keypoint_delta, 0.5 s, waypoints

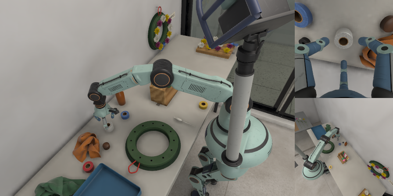R -327 874 727, -5 100 6, -73 0 -68, 75, tips 0 -45 146, 39 22 146, -39 22 147. Base. Camera 1805, -6 69 72, 100 9 0

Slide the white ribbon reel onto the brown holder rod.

R501548502493499494505499505t500505500i496498500m504498500 B500500500
